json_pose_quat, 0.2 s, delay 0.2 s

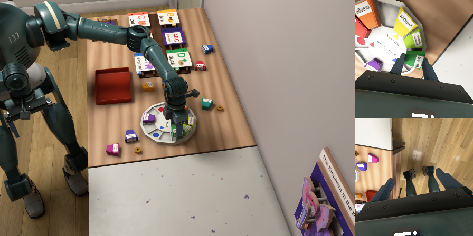R 417 2 227, 0 0 -100, 0 -100 0, 110. L 534 456 59, -2 0 -100, 99 -15 -2, 44. Base. Camera 1372 -55 1173, -58 36 -73, 53 85 0
{"right": {"position": [0.417, 0.002, 0.227], "rotation": [0.000, 1.000, -0.001, 0.000], "gripper": 0.110}, "left": {"position": [0.534, 0.456, 0.059], "rotation": [0.006, -0.760, -0.650, 0.005], "gripper": 0.044}, "base": [0.000, 0.000, 0.000]}

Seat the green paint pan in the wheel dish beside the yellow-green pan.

{"left": {"position": [0.533, 0.456, 0.038], "rotation": [0.003, -0.760, -0.650, 0.001], "gripper": 0.041}}
